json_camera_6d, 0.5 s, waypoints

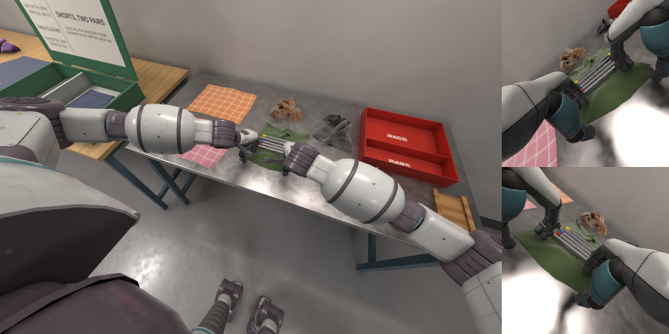R 151 -6 764, 0 52 85, 22 -83 51, 52, tips 21 22 153, 30 94 154, 6 94 154. L -8 -58 796, 1 53 85, -53 72 -45, 52, tips 21 -22 153, 30 -94 155, 6 -94 154. Base. Head 24 57. Camera 670, 0 -54 -84
{"right": {"position": [0.151, -0.006, 0.764], "rotation": [-0.976, -0.182, 0.116, 0.216, -0.834, 0.509], "gripper": 0.052, "thumb": [0.021, 0.022, 0.153], "index": [0.030, 0.094, 0.154], "middle": [0.006, 0.094, 0.154]}, "left": {"position": [-0.008, -0.058, 0.796], "rotation": [0.847, 0.445, -0.290, -0.531, 0.719, -0.448], "gripper": 0.052, "thumb": [0.021, -0.022, 0.153], "index": [0.030, -0.094, 0.155], "middle": [0.006, -0.094, 0.154]}, "base": [0.000, 0.000, 0.000], "head": [0.421, 1.001]}

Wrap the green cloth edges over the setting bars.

{"right": {"position": [0.151, -0.001, 0.777], "rotation": [-0.977, -0.182, 0.114, 0.215, -0.835, 0.507], "gripper": 0.052, "thumb": [0.022, 0.022, 0.153], "index": [0.030, 0.095, 0.154], "middle": [0.006, 0.094, 0.154]}, "left": {"position": [-0.008, -0.049, 0.808], "rotation": [0.848, 0.444, -0.290, -0.530, 0.719, -0.449], "gripper": 0.052, "thumb": [0.022, -0.022, 0.153], "index": [0.030, -0.094, 0.155], "middle": [0.006, -0.094, 0.155]}, "base": [0.000, 0.000, 0.000], "head": [0.420, 1.001]}
